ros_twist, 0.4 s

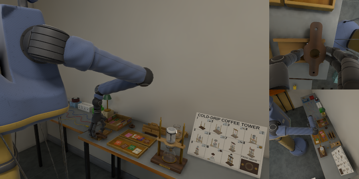R 514 140 38, -1 0 -100, -97 -23 1, 64, tips 0 -44 176, 15 43 178, -15 44 178. Base. Camera -183 -968 735, 68 69 -25, 71 -70 2

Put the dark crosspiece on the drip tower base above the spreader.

twist: {linear: {x: 0.012, y: -0.072, z: 0.115}, angular: {x: 0.00, y: -0.05, z: 0.00}}
gripper: {position: 0.050}
thumb: {thumb_x: 0.000, thumb_y: 0.000, thumb_z: 0.000}
index: {index_x: 0.000, index_y: 0.000, index_z: 0.000}
middle: {middle_x: 0.000, middle_y: 0.000, middle_z: 0.000}
cmd_vel: {linear: {x: 0.000, y: 0.000}, angular: {z: 0.000}}
